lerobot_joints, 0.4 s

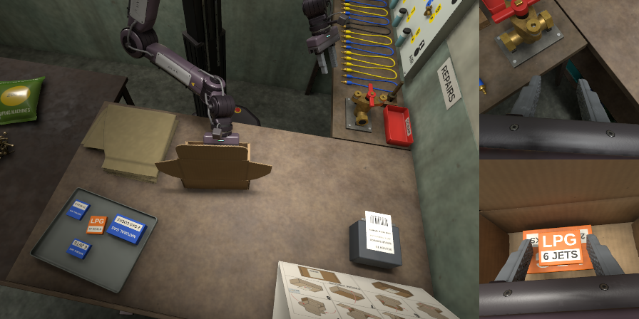R joints -13 23 -16 101 37 -56 32, 467 -364 58, 50 -43 -75, -66 -75 -1, 66. L joints -6 40 -31 129 -9 -73 57, 444 152 185, 62 0 -79, 0 -100 0, 44. Torso joints 890. Base. Camera 798 -597 857, -35 33 -87, 65 76 3
{"right_j1.pos": -13.3, "right_j2.pos": 23.5, "right_j3.pos": -16.2, "right_j4.pos": 100.6, "right_j5.pos": 36.7, "right_j6.pos": -56.4, "right_j7.pos": 32.0, "right_grip.pos": 60, "left_j1.pos": -5.5, "left_j2.pos": 39.9, "left_j3.pos": -30.8, "left_j4.pos": 129.2, "left_j5.pos": -8.9, "left_j6.pos": -72.7, "left_j7.pos": 57.3, "left_grip.pos": 40, "t1.pos": 890.4, "forward.pos": 0.0, "left.pos": 0.0, "turn_left.pos": 0.0}

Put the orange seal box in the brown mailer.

{"right_j1.pos": -20.5, "right_j2.pos": 25.0, "right_j3.pos": -6.7, "right_j4.pos": 115.0, "right_j5.pos": 34.0, "right_j6.pos": -65.3, "right_j7.pos": 27.4, "right_grip.pos": 60, "left_j1.pos": -5.5, "left_j2.pos": 40.1, "left_j3.pos": -30.9, "left_j4.pos": 129.3, "left_j5.pos": -8.8, "left_j6.pos": -72.7, "left_j7.pos": 57.4, "left_grip.pos": 40, "t1.pos": 890.4, "forward.pos": -0.1, "left.pos": -0.1, "turn_left.pos": 0.0}
